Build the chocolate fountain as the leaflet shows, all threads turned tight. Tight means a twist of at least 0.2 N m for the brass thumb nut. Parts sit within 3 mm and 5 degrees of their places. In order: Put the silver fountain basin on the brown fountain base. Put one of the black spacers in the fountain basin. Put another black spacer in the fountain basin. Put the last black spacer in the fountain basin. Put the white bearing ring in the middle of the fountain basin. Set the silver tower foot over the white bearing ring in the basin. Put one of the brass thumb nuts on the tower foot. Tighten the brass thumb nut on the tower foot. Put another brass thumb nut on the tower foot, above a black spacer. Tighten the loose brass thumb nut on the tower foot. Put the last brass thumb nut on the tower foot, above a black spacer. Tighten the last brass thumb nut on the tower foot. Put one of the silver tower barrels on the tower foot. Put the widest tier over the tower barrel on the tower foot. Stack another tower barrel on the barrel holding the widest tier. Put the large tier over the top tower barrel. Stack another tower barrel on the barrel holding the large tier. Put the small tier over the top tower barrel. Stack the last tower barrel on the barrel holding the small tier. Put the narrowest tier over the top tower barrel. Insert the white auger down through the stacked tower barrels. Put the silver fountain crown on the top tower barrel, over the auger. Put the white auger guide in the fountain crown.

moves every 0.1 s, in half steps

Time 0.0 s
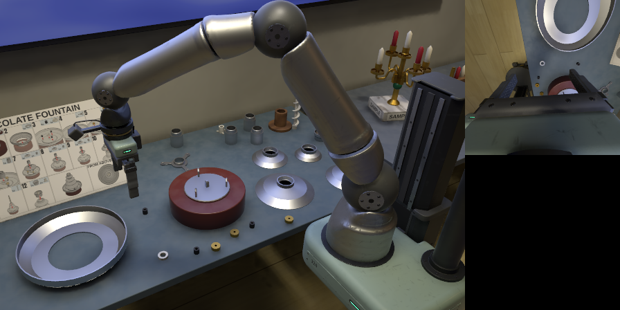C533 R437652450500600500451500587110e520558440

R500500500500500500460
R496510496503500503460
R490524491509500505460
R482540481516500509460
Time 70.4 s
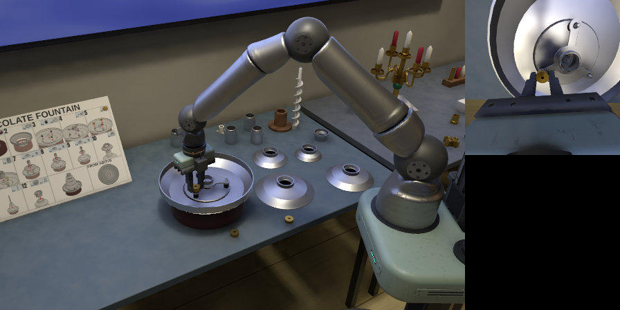C533 R473694499500600500586500550025e541577484

R500502500500608500500
R500502500500606500500
R500502500500606500500
R500502500500606500500
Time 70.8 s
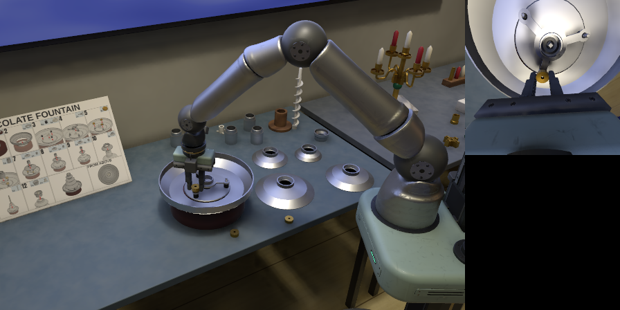C533 R473694499500600500596500471025e538577476

R500502500500606500500
R500502500500606500500
R500502500500606500500e489506471
R500502500500606500500
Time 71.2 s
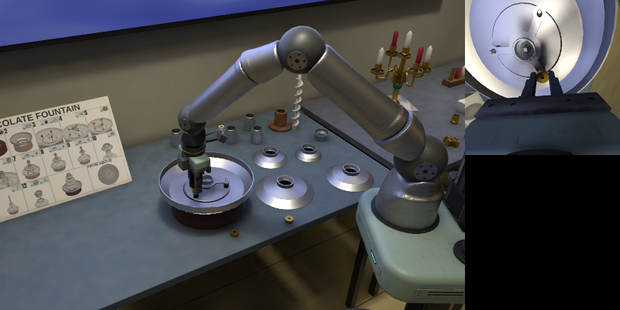C533 R473694499500600500544500410025e536578469

R500500500500608500500
R500500500500606498500
R500502500500606498500
R500502500500600500500e482520447
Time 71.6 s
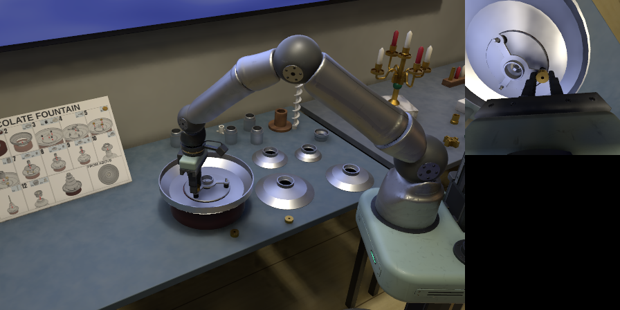C533 R473694499500600499464500407025e533580461

R500500500500560500500
R500500500500520500500
hold
hold
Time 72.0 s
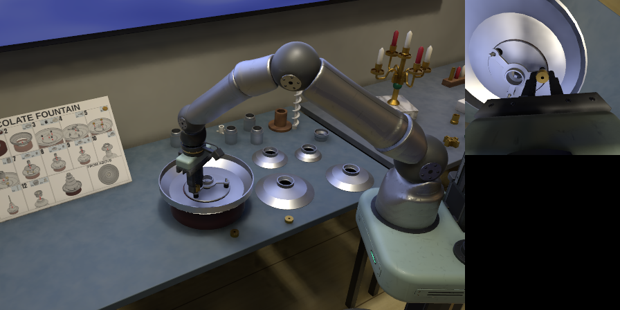C533 R473694499500600499448500415025e532582456

R500500500500498500513
hold
hold
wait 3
R500500500500454500500e498504491
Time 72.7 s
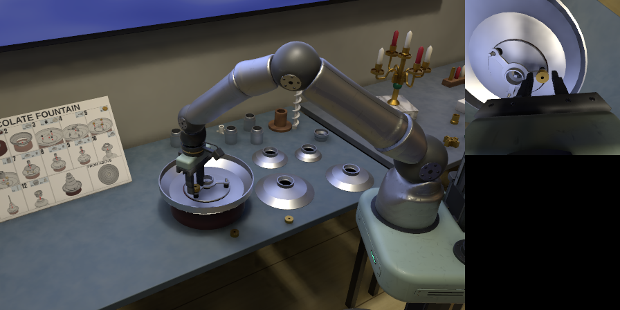C533 R473694499500600499449500414038e532582456

R500502500500408500500
R500502498500394500500
R502498502500392500500
R500498500500392500500
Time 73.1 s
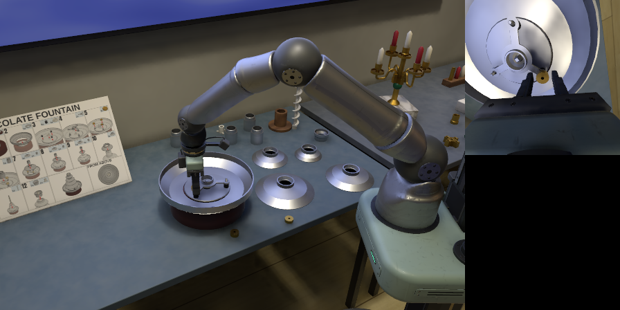C533 R473694499501600500522500402038e533580460

R498500500500392500500
R500500500500392500500
R500500500500392500500
R500500500498394500500
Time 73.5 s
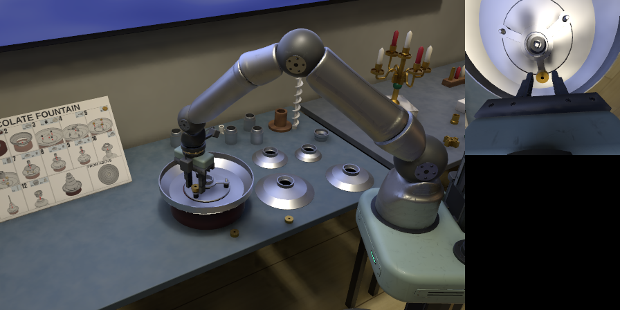C533 R473694499500600501587500451038e535578467

R500500500498394500500
R500500500500392500500
R500500498500392500500
R500500500500394500500
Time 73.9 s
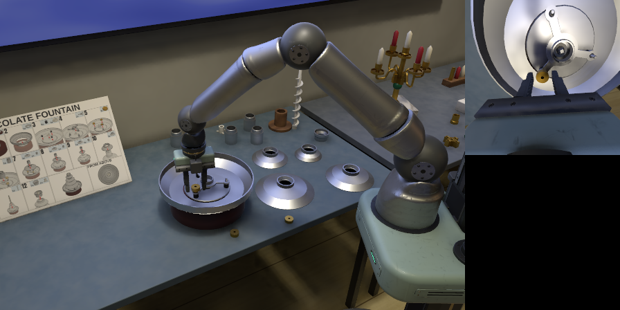C533 R473694499500600501598500521038e538577475

R500500502500394500500
R500500500498392500500e513502545
R500500500498392500500
R500500500500392500500
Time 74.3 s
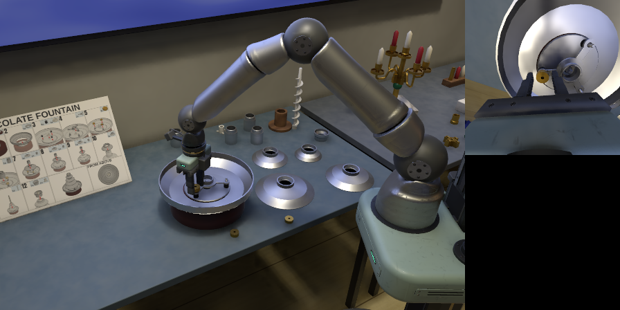C533 R473694499500600500541500591038e541577484

R500500498500394500500
R500500500500394500500
R500500502500392500500
R500502500500392500500
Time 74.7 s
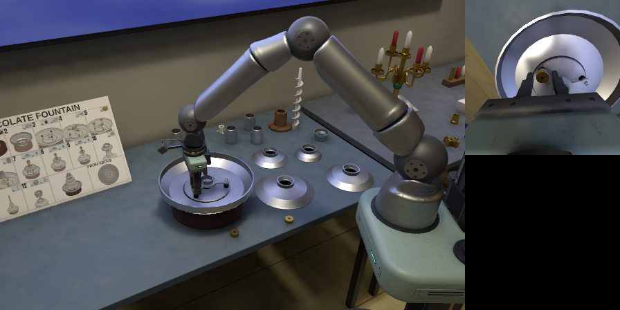C533 R473694499500600500460500592038e543579491

R500500500500394500500
R500500500500394500500
R500500500500392500500e514518544
R500500500498392500500
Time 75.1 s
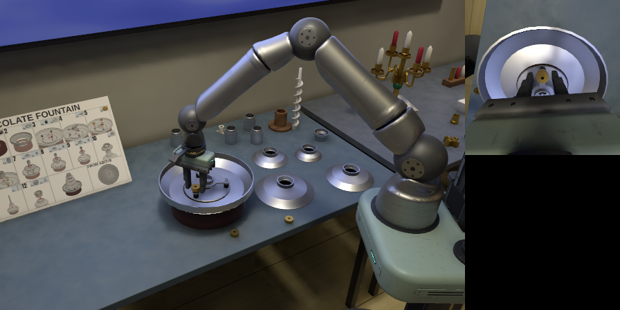C533 R473694499500600500405500533038e546582500

R500500500498392500500
R500500500500392500500
R500502500500392500500
R500502500500394502500
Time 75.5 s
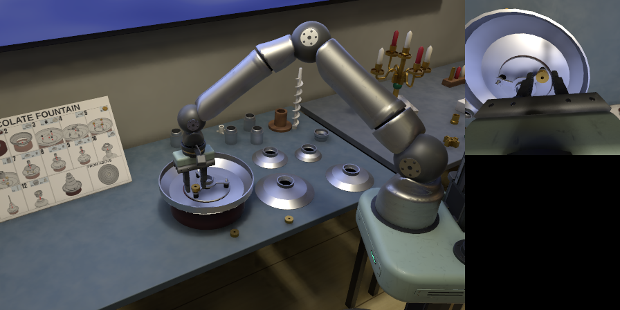C533 R473694499501600500412500452038e548586507

R500500498500394502500
R502500498500392500500e513530539
R500502500500394500500
R500500502500406500500
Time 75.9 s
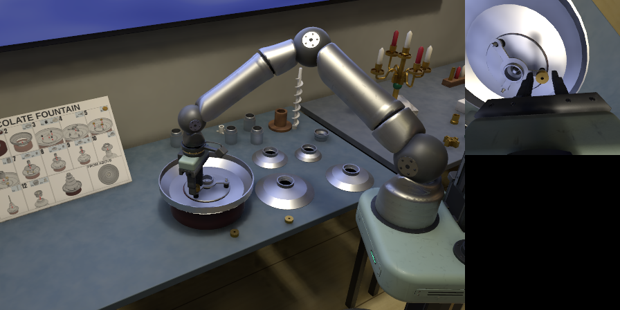C533 R473695499500600500476500403038e551592515

R500498500500416500500e507526526
R500502500500432500500e511544539
R500502502500464500500
hold
